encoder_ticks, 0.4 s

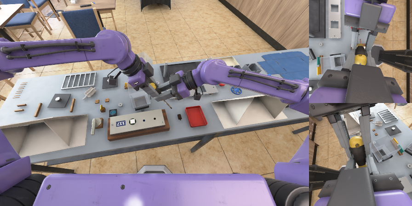R joints 100 57 80 122 -40 -46 -31, 420 -15 282, 0 82 -57, 100 0 0, 32. L joints 125 39 70 115 -35 -63 -9, 419 1 312, 0 -51 -86, -100 0 -1, 32. Torso joints 840. Base. Head 0 57. Camera 120 0 682, 54 0 -84, 0 -100 0
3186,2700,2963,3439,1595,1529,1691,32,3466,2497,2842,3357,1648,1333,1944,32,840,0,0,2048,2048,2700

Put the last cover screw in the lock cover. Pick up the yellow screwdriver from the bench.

3189,2701,2960,3441,1589,1534,1697,61,3467,2498,2842,3359,1649,1333,1945,0,840,0,0,2048,2048,2699
